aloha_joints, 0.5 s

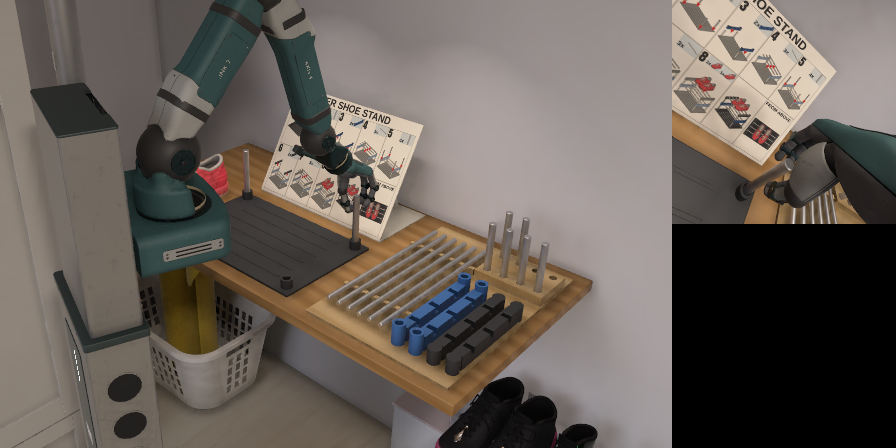R joints -10 30 133 -24 1, 515 97 128, 6 2 -100, 98 16 6, 31, tips 15 24 125, 24 70 126, 6 70 125. Torso joints 698. Base. Camera -290 -1240 929, 43 76 -48, 88 -48 2
[-0.177, 0.520, 2.329, -0.411, 0.015, 0.32, 0.015, 0.024, 0.125, 0.024, 0.070, 0.126, 0.006, 0.070, 0.125, 0.698, 0.000, 0.000, 0.000]

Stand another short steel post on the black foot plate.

[-0.146, 0.343, 2.318, -0.223, 0.018, 0.32, 0.015, 0.024, 0.125, 0.024, 0.070, 0.126, 0.006, 0.070, 0.125, 0.698, 0.000, 0.000, 0.000]
